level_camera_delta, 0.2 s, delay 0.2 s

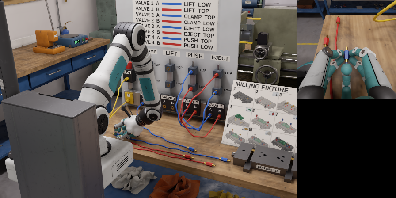R -163 786 1482, -68 64 35, 73 62 28, 24, tips 0 -24 147, 23 -7 147, 12 9 147, 12 -17 93, -12 -8 146. Base. Camera 799, -1 38 93, 100 3 0

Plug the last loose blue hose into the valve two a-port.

R500501500500500500493t500500499i500500500m485494493r500500501l511511494 B500500500
